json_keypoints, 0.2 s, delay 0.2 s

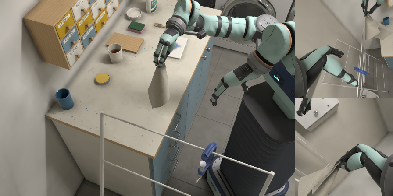R 578 -67 604, 56 41 -72, 57 44 69, 0, tips 12 33 104, 17 43 106, 4 40 104. L 450 128 616, 0 0 -100, -100 0 0, 81, tips 13 10 103, 18 -89 104, 3 -89 105. Camera 808 527 1290, -17 -57 -80, -93 36 -5
{"right": {"points": [510.3, -115.6, 690.2, 571.8, -70.9, 596.8, 583.2, -62.1, 610.7], "thumb": [12.1, 33.0, 104.2], "index": [17.4, 42.8, 105.5], "middle": [3.7, 39.9, 104.0]}, "left": {"points": [450.2, 128.0, 735.6, 399.7, 128.0, 615.7, 500.3, 128.1, 615.6], "thumb": [12.7, 10.3, 103.3], "index": [17.8, -89.0, 104.3], "middle": [3.5, -89.5, 105.3]}}

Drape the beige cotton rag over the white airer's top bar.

{"right": {"points": [555.5, -38.9, 694.7, 629.0, 12.8, 614.5, 638.7, 19.9, 630.5], "thumb": [13.3, 41.4, 101.4], "index": [16.8, 35.3, 102.6], "middle": [3.7, 38.9, 103.4]}, "left": {"points": [450.3, 128.7, 735.5, 400.0, 128.6, 615.5, 500.6, 128.6, 615.5]}}
